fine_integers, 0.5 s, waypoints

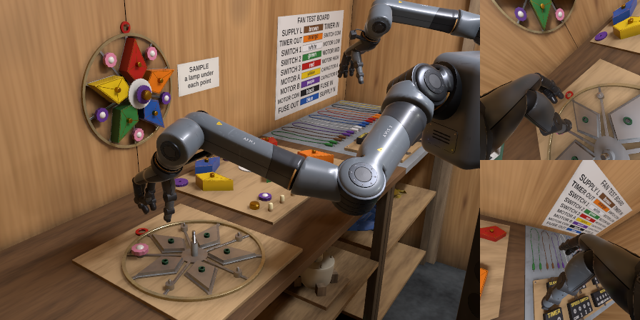R 604 53 284, 0 0 -100, 100 0 0, 96, tips 17 -13 122, 29 106 123, 6 107 125, -18 107 121. L 166 789 103, 1 1 -100, -87 -49 -1, 47, tips 17 -15 124, 26 -78 125, 6 -79 124, -13 -40 66. Base. Camera -774 895 586, 89 -28 -36, -30 -95 0
60402,5320,28350,22213,22216,-10,9600,1685,-1270,12194,2906,10596,12350,560,10699,12461,-1797,10679,12108,16596,78913,10309,-27043,15764,7,4694,1670,-1505,12372,2642,-7843,12462,560,-7855,12431,-1310,-4015,6634,0,0,0

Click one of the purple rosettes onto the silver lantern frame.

60432,5336,28324,22205,22219,1,9600,1682,-1267,12195,2905,10594,12350,560,10697,12462,-1797,10676,12109,25549,61099,10969,-23123,21242,-88,4701,1677,-1480,12372,2616,-7866,12463,560,-7863,12428,-1336,-4079,6567,-1,0,-3
